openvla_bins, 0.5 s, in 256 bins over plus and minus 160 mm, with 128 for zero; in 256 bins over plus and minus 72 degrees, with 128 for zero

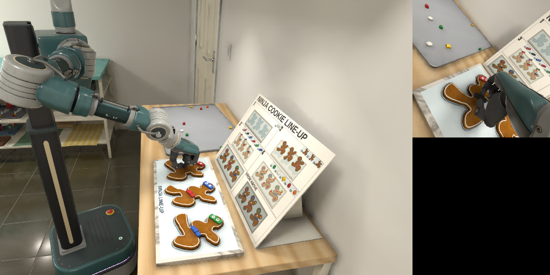R -76 103 915, -6 88 47, 80 -24 55, 2, tips 18 34 106, 19 57 108, 7 44 65, -10 42 57, -22 41 52. Base. Camera 554, 5 -88 -46

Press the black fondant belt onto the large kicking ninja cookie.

128 138 132 128 129 128 0 128 128 128 128 128 128 128 128 128 128 128 128 128 128 128 128 128 128
